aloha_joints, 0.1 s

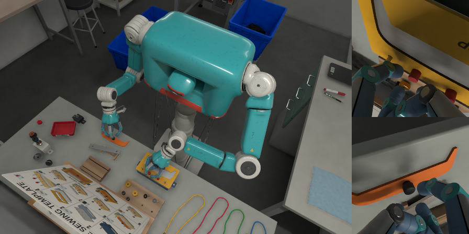R joints -9 11 -6 128 24 -89 -22, 354 -237 887, 41 29 -86, 71 50 51, 0, tips 0 24 85, 20 0 123, 0 18 123, -20 0 123. L joints 40 27 -69 111 10 -73 61, 424 32 903, 60 -28 -75, -67 33 -66, 0, tips 0 -23 85, 20 0 123, 0 -18 123, -20 0 123. Torso joints 553. Base. Camera 680 231 1855, -51 -22 -83, -49 87 8
[0.696, 0.473, -1.208, 1.946, 0.182, -1.283, 1.065, 0.00, 0.000, -0.023, 0.085, 0.020, 0.000, 0.123, 0.000, -0.018, 0.123, -0.020, 0.000, 0.123, -0.149, 0.196, -0.098, 2.227, 0.416, -1.561, -0.382, 0.00, 0.000, 0.024, 0.085, 0.020, 0.000, 0.123, 0.000, 0.018, 0.123, -0.020, 0.000, 0.123, 0.553, 0.000, 0.000, 0.000]

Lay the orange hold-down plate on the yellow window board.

[0.696, 0.473, -1.208, 1.946, 0.182, -1.283, 1.065, 0.00, 0.000, -0.023, 0.085, 0.020, 0.000, 0.123, 0.000, -0.019, 0.123, -0.019, 0.000, 0.123, -0.145, 0.196, -0.105, 2.195, 0.417, -1.534, -0.395, 0.00, 0.000, 0.024, 0.085, 0.020, 0.000, 0.123, 0.000, 0.018, 0.123, -0.020, 0.000, 0.123, 0.553, 0.000, 0.000, 0.000]
